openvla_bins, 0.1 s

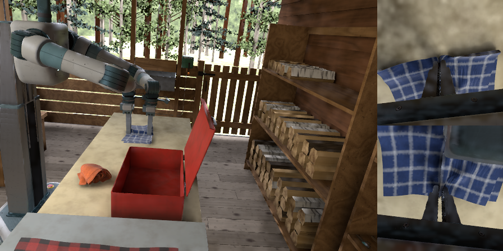R -335 30 1545, -7 94 33, 7 34 -94, 8. L -221 40 1550, -11 94 33, 8 34 -94, 3. Base. Camera 1386, 9 -94 -33

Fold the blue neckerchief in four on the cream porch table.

128 128 128 128 128 128 16 128 128 128 128 128 128 10 128 128 128
